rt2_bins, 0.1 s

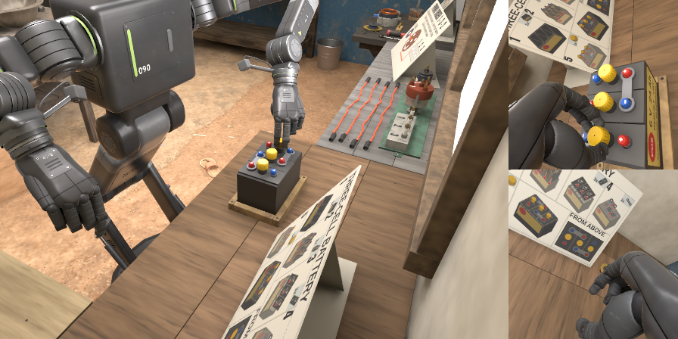R 323 -394 237, 0 0 -100, 100 0 0, 20, tips 15 22 124, 15 72 126, 6 44 74, -10 41 66, -21 39 59. L 368 116 152, 0 1 -100, -65 76 1, 18, tips 15 -30 124, 24 -62 126, 6 -64 125, -10 -42 56, -22 -41 51. Base. Camera 780 -587 671, -46 65 -61, 81 58 2

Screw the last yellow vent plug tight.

0 128 128 128 128 128 128 201 128 128 128 128 128 128 128 128 128 128 128 128 128 128 128 128 128 128 129 127 110 247 128 128 128 128 128 128 128 128 128 128 128 128 128 128 128 128 128 128
